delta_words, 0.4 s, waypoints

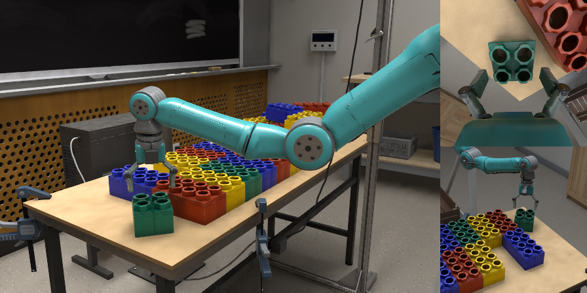R -185 372 1006, -3 99 13, 97 0 26, 96. Camera 1184, 0 25 97, 100 1 0

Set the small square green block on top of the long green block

R left 2 down 38 tipaway 0
